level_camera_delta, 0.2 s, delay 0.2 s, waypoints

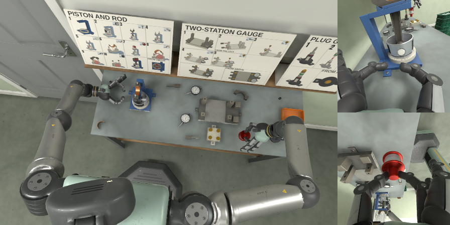R 407 1183 213, -42 91 6, -12 1 -99, 15, tips 0 -17 144, 23 81 144, 0 15 145, -23 81 144. L -250 1249 459, 98 18 -4, -9 29 -95, 22, tips 0 21 129, 23 -103 129, 0 -19 131, -23 -99 132. Base. Camera 1307, 0 96 27, 100 0 0

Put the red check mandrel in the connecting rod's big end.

R499500500500501501486t500524488i500497501m500465480r500498501 L499500500500499500501t500500500i500500501m500500500r500497497 B500499500
